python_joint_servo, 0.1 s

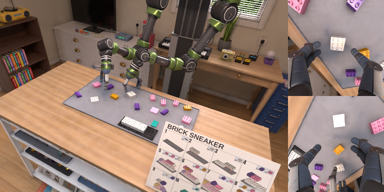R joints 16 16 104 34 -89 125, 591 -311 989, 16 -5 -99, -71 -70 -8, 77, tips 0 -48 145, 12 46 147, -12 46 147. L joints -47 20 90 -11 -74 -162, 468 -176 935, -2 1 -100, 88 -48 -3, 77, tips 0 48 146, 12 -46 147, -12 -47 147. Torso joints 667. Base. Camera 1371 286 1662, -73 -30 -61, -43 90 8
right.servo_j([0.282, 0.284, 1.808, 0.588, -1.553, 2.188])
right.gripper.move(0.077)
right.move_thumb(0.000, -0.048, 0.145)
right.move_index(0.012, 0.046, 0.147)
right.move_middle(-0.012, 0.046, 0.147)
left.servo_j([-0.814, 0.357, 1.565, -0.192, -1.286, -2.831])
left.gripper.move(0.077)
left.move_thumb(0.000, 0.048, 0.146)
left.move_index(0.012, -0.046, 0.147)
left.move_middle(-0.012, -0.047, 0.147)
torso.move(0.667)
base.move(0.000, 0.000, 0.000)

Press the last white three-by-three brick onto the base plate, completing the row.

right.servo_j([0.282, 0.283, 1.811, 0.587, -1.555, 2.189])
right.gripper.move(0.078)
left.move_index(0.012, -0.047, 0.146)
left.move_middle(-0.012, -0.047, 0.146)
